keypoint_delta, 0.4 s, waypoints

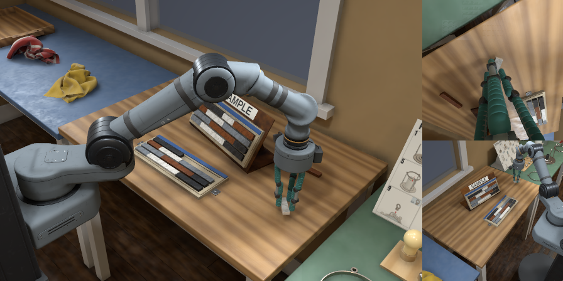R 222 831 912, 0 100 0, -46 0 -89, 29. Base. Camera 875, 1 57 82, 100 -1 0

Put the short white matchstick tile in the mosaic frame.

R388483603465501488499498497
